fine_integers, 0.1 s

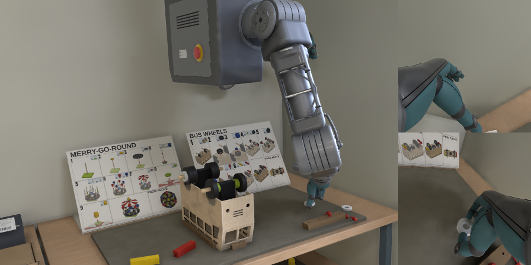R 318 -40 47, -15 18 -97, 76 65 1, 18, tips 17 24 106, 17 70 108, 7 44 64, -10 41 57. L 496 190 552, 0 0 -100, -100 0 0, 96, tips 15 12 123, 21 -106 124, 4 -106 125, -13 -107 122. Base. Camera -603 -1075 589, 43 88 -19, 89 -45 -6
31792,-3985,4715,-12179,-26650,-1486,1808,1722,2382,10627,1698,6975,10774,654,4404,6426,-975,4144,5737,49574,18952,55226,22215,-22206,9,9600,1507,1198,12309,2108,-10566,12423,399,-10620,12530,-1253,-10690,12154,0,0,0

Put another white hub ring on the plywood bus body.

29344,-2030,9564,-11639,-27995,-1127,323,1773,3059,10410,1798,6273,10474,653,4503,6317,-973,4172,5595,49551,18965,55201,22222,-22202,-6,9600,1508,1198,12309,2108,-10566,12423,399,-10620,12530,-1253,-10690,12154,-20,-2,0
